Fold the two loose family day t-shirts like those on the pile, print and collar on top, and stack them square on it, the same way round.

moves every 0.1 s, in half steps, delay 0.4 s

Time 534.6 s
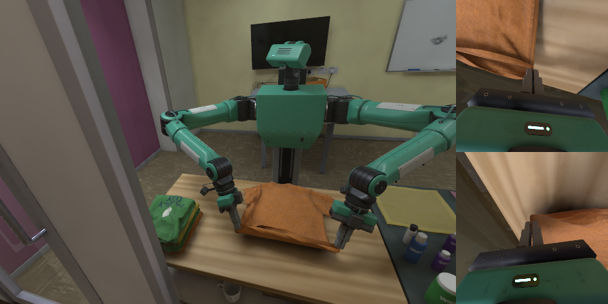C528 R498649380524588459526535590004e434583477 L574649356468591474591522464002e672574409

R487524458 L488524457496500500500
R491512476 L494514474
R497502495
hold
L502496504500500500500
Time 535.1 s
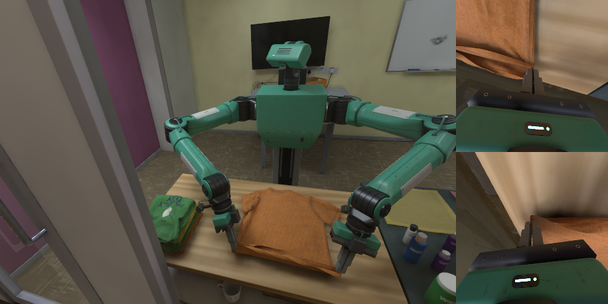C528 R494657366523588457526537589004e440589470 L570657343467590472591522464002e664581406

hold
hold
hold
hold
R501502502 L501504502
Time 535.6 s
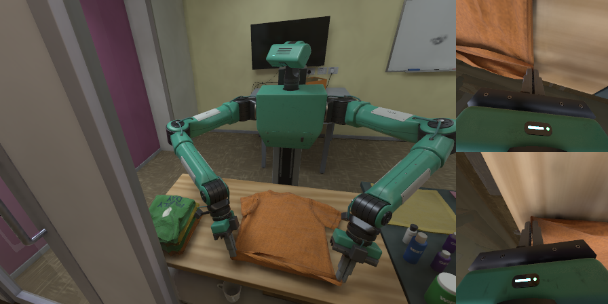C528 R493658364522587457526537589004e440590469 L569658341467590472591522464002e663581405

R502508499497500499500 L499510503
R501508497 L499512503
R500504500500500500510 L501508502500500500510
R501500502500500500504 L501502502500500500506
hold
hold
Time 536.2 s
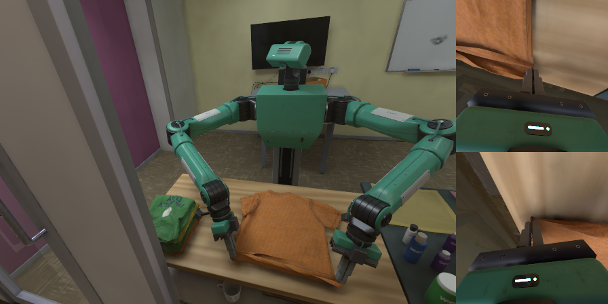C528 R493659364523587456526538589004e440591469 L569660341467590472591522464002e662582405

hold
hold
R501498502500500500508 L501498502500500500507
hold
hold
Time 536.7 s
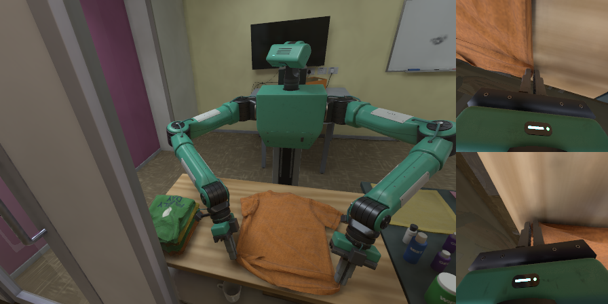C528 R493660364523587456526538589006e440591469 L569660341467590472591522464006e662583405

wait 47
R501498502500500500506 L499498503500500500507
hold
hold
hold
L501496502
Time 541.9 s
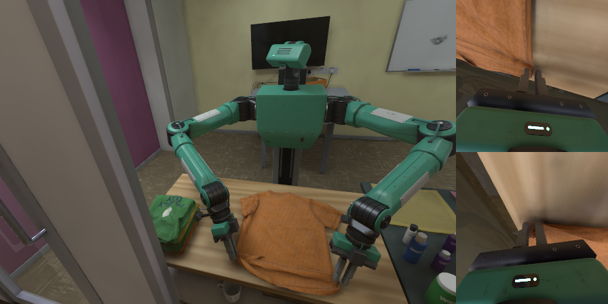C528 R493660364523587456526538589014e440591469 L569660341467590472591522464015e662583405

R500498500
R500498496 L500496500
R498496492 L500496496
R497496488 L499496494
R495496485 L497494493
R495496485 L497492493e485498496
R496496491e509500491
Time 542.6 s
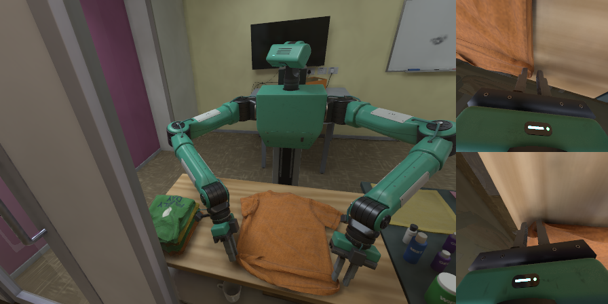C528 R493660363523587457526537589020e441591468 L569660340467590472591522464020e662583405

Re507498492
hold
hold
hold
hold
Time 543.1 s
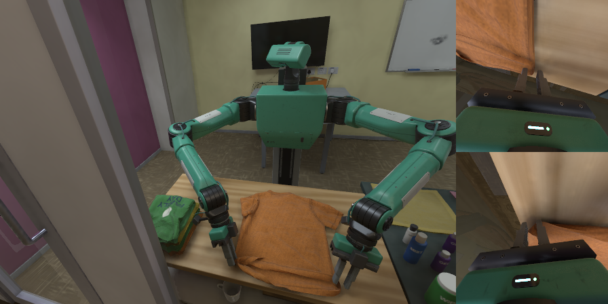C528 R492659359523587457526537589020e443591466 L568659338467590472591522464020e661582405

R500498500 L500498500
hold
hold
hold
L499498503
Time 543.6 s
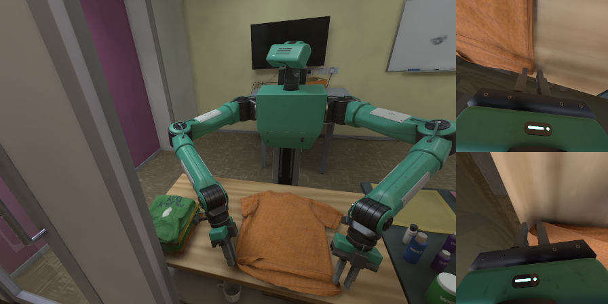C528 R492659359523587457526537589020e443591466 L568659338467590472591522464020e660582405

R499486503 L501486502498502501500
R500464504499498503500 L501464502497504499500
R501448506498496505503 L504450503496506497503
R501446506499494507500 L503446505496508497500
R500454504501494506500 L501450506497508499500
R500462504500496504500 L501456506497508499500
R500474504499494507500 L503460507496514495500
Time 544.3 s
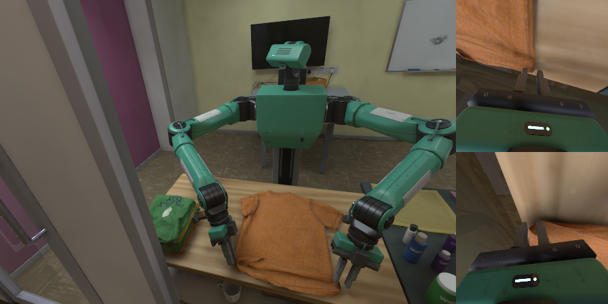C528 R492655359522587456525538589020e442588467 L568655338467590472590521462020e662579405

R500482504498488510500 L502464510494524492500
R501488506499484512503 L500466513494532492503
R501488506499482512500 L499468516493536490500
R502488504497482512500 L501468522493536490500
R502490504497482512500 L499468527493536490500
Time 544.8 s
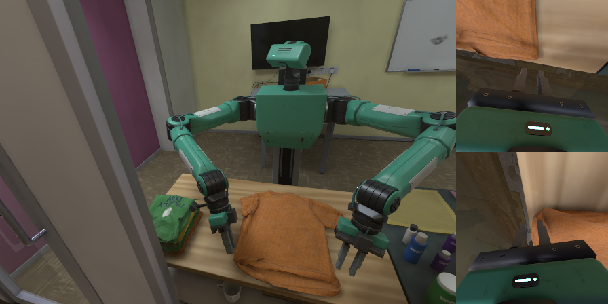C528 R492645360519588457517540590023e442583467 L569643339466590472586517452023e664575406

R501490506499482512500 L498470529491536491500
R501490506499482512500 L499472531491536491500e501488502
R503492505496482511503 L498472534493536490503e502484504
R503494505496484511500 L500474538493536490500
R501492506499484512500 L496474539493536490500
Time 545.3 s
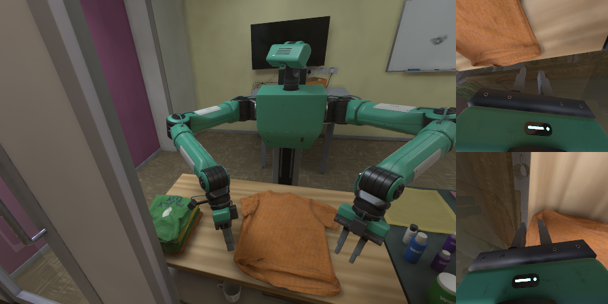C528 R492642361516590459497542590026e443581467 L569634344466591478566506425026e666572408

R501492506499482512500 L497476541493534490500
R500492504499482512500 L495478542494534492500
R500494504497482512500 L495478542493536490500
R502494504497482512503 L495478542493536490503
R501496506499484512500 L496480544493536490500
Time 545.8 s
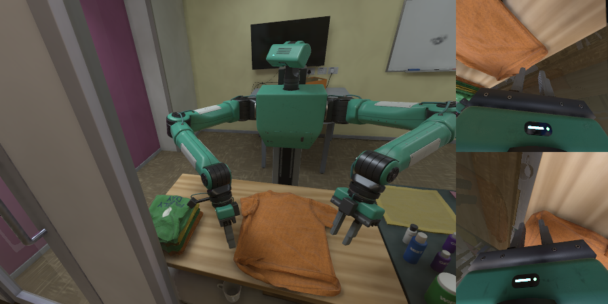C528 R492640362513590459477543588029e443579467 L568627354468593482536495407029e668568409

R501496506499484512504 L496482544493536490500
R500496504497482512500e506492495 L495482542493536490500
R500496504497482512500 L494484543493536490500e492486502
R500494504499482512500 L493486541494536492500e489484501
R500494504499482512500 L494488538494536492503e493492499
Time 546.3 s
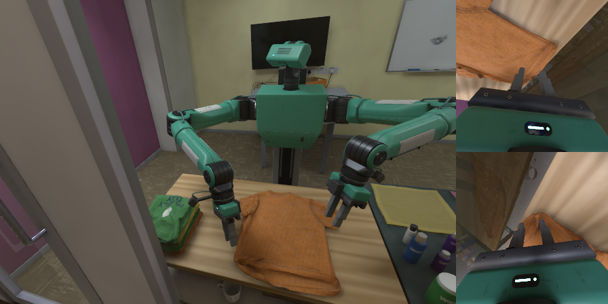C528 R492639363509591460458540581033e444578466 L567622365471595487502487401032e669565410

R500496504499484512500 L494488538495536494500
R502498504500484509503 L492488539496536495500
R502498504500482509500 L492488539496538495500
R499496503501482511500 L489488538496538495500
R499496503501482511500 L487490539496536497500
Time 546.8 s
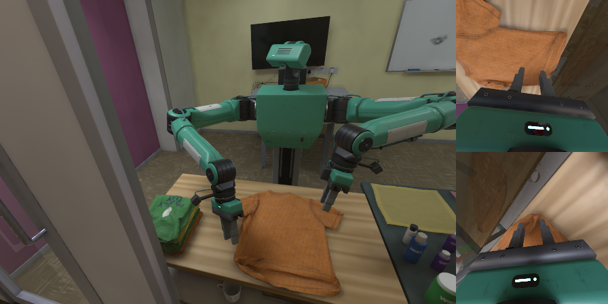C528 R492639363506591460440536572033e444575466 L565619376475596490467482407035e668562411

R502496504501482511500 L488490541496538497500
R502496504501482511500 L488488541496538495500
R502496504501482511500 L487488542496538495500
R500496504500482509500 L484490541496538495500e480492496
R500496504500482509503 L482492542496536497503
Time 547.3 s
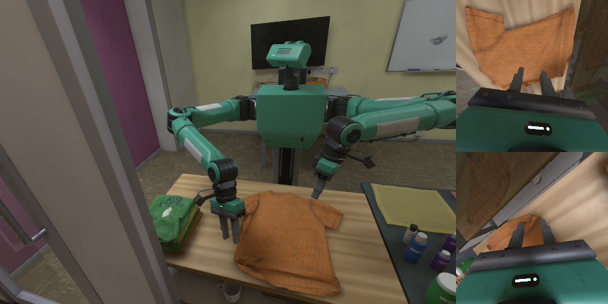C528 R492638364503592461425528560036e445574465 L562616387476597495433480428035e667562410

R499496503499482512500 L483492543496536497500
R501496502499482512500 L483492543496538495500
R502496504501484511500 L483492543496538495500
R502498504501484511500 L481492544496538495500
R502498504500482509500 L479494545496538497500
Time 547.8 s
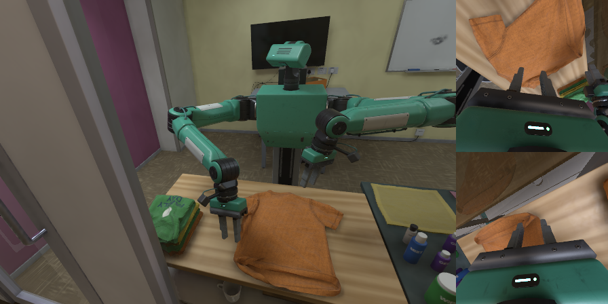C528 R492638364502592462414521547039e446574465 L558614397478598499414480454038e662560409

R499498503500482509500 L479494545496536497500
R499498503501482511500 L479496545496536495500e467492496
R502498504501482511500 L479496545496538495503e465490497
R502498504501482511500 L478496546496538495500
R501498502500486509500 L484498536496528497500
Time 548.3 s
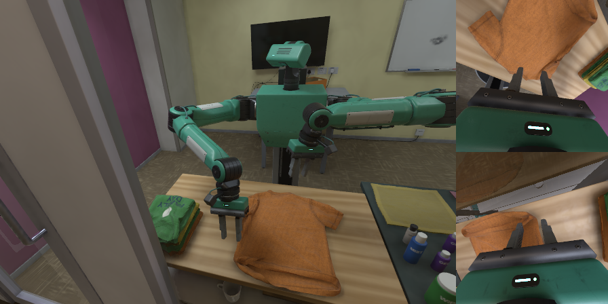C528 R492638364499592462406512532039e446573465 L553612408482598502402483489038e655559408

L492500517
L500498504500504500500
hold
hold
hold
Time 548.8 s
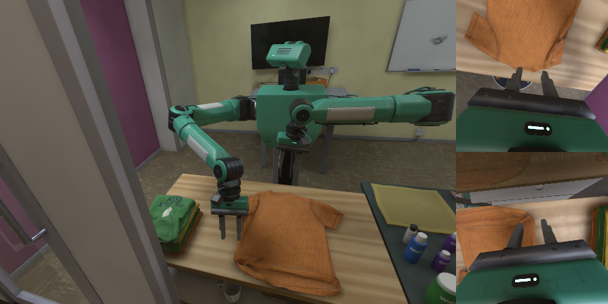C528 R492638364496592462402503518039e447572464 L547612419487599503403487519041e647557407

hold
L499540521499498498513
L496578539497498495527
L496590544498500490500
R499498503 L497584541498500490514e460524490
L497578537498500492500e461524492
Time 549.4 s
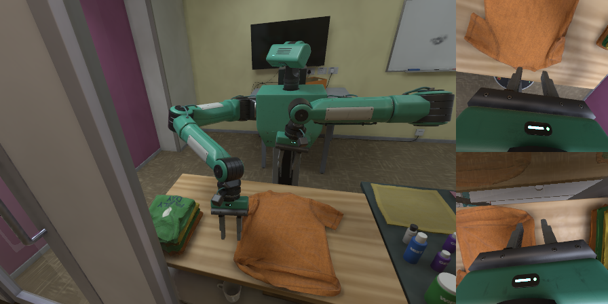C528 R492638364496592462402503518039e447572464 L547615420488599503403487519049e646559406

L499572531497500493513e463526493
L500568524497498493500e466524494
L500562520498498492500
L502556513
L502552510
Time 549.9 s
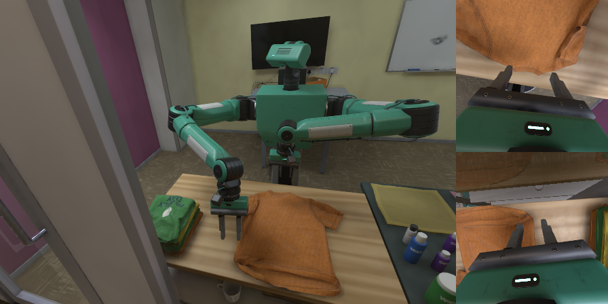C528 R492638365496592462402503518039e447572464 L546638430496600501402496520096e636565404

L503548507
L501544506
L500540504
L502534504
L502518504
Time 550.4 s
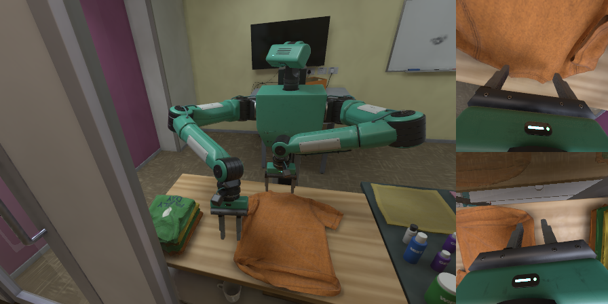C528 R492638364496592462402503518039e447572464 L546655434500600500402500519096e630573402

hold
L503498501
hold
hold
hold
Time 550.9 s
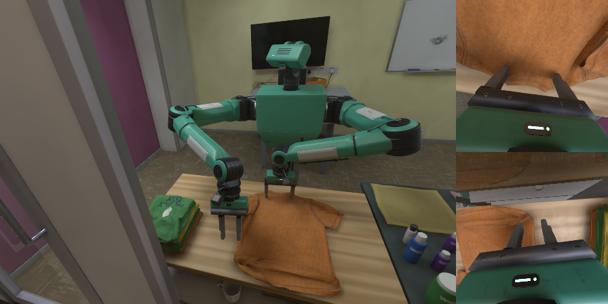C528 R492638365496592462402503518039e447572464 L546661434500600500402500519096e629577402

L501502502
L501506502
L501508502
hold
L501502502
hold
L503500501
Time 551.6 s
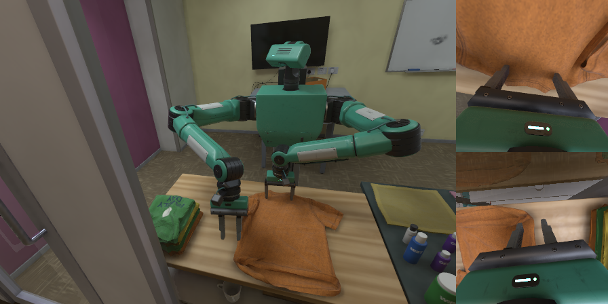C528 R492638365496592462402503518039e447572464 L546663434500600500402500519096e628578402

L503500501
L503502505
L503502512
L502502514
L503502516
L506500517
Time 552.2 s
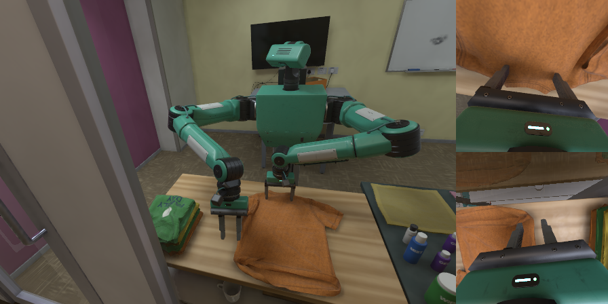C528 R492638365496592462402503518039e447572464 L546663434500600500402500519096e628579402

L506500517
L503502516
L503502516
L504500518
L504500518
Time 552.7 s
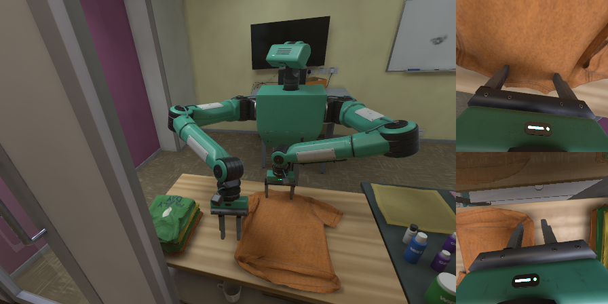C528 R492638365496592462402503518039e447572464 L547663438500600500402500519096e627579402

L503502516
L503502516
L504500514
L504500509
hold
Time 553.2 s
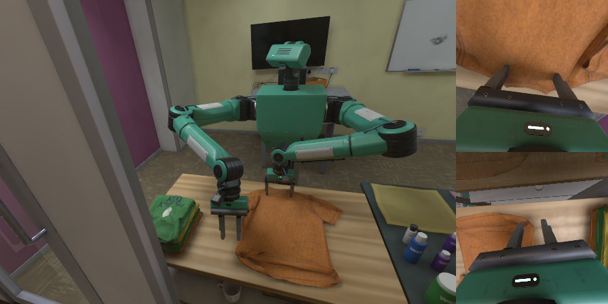C528 R492638365496592462402503518039e447572464 L548664442500600500402500519096e626579402

hold
hold
hold
R505498502502514495500 L501480502500500500497
R508498503501526488500 L501460502500502500494
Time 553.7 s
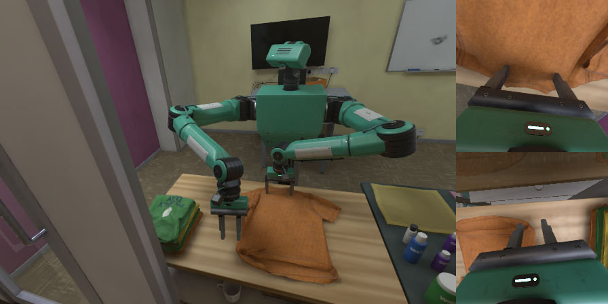C528 R492638365496592462402503518039e447572464 L548663444500600500402500519096e626579402

R509498505500532487500e506498495 L500454500
R507500506500532487500 L500458500500498500496
R509500505503530488500 L498466501500486500500
R511500504503528488500 L494472501500472500494
R511502504503528488500 L487474500500466500500
R509502505503528488500 L482474500500466500495
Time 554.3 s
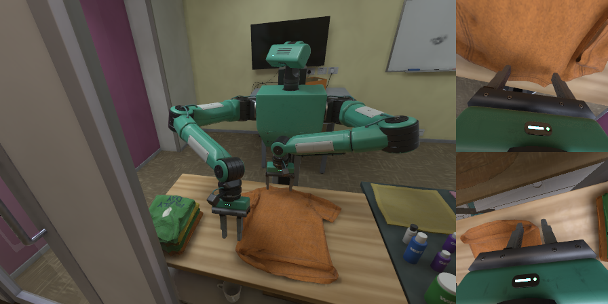C528 R493638365497593463409512539039e448572464 L548655444500600500402500519086e627574402

R509502505501528488500 L477476498500466500500
R511502504501528488497 L474478497501466502495e480488505
R511504504503528488500 L472480498501466502500e480486505
R510504502503528488500 L472480498500466500495
R510504502501528488500 L470484497500466500500
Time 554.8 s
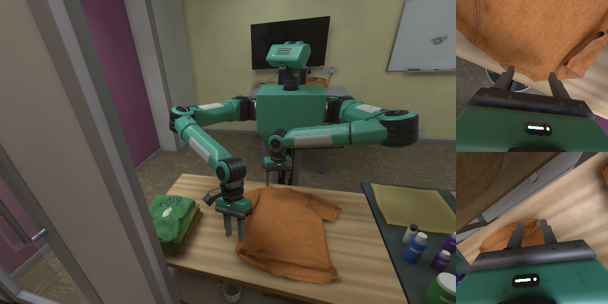C528 R496639366498594466425521562039e449573463 L544648443500600500401500489075e624570403

R511502504501528488500 L471488498500466500495
R512502503503528488500 L472490498500466500500
R512504503503528488500 L474494497500466500497
R511506504502526490500 L479498497501466502500
R511506504502526490500 L479498499501466502497
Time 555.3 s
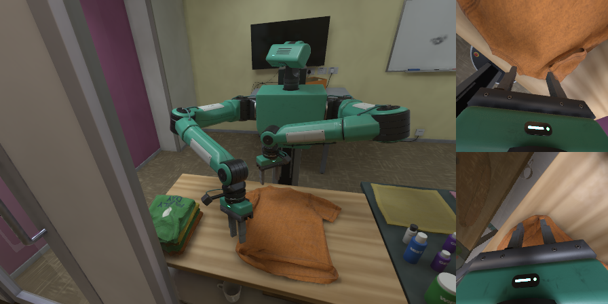C528 R498641366501595468447527580036e449574462 L535644442500600500409500458060e618567405

R512508501504528489500 L479500499500468500500
R510508502504528489500 L481502498500466500496
R510510502502526490500 L481504498500466500500
R510510502502526490500 L481504498500466500497
R510510502502526490500 L481504498500466500500e483494506
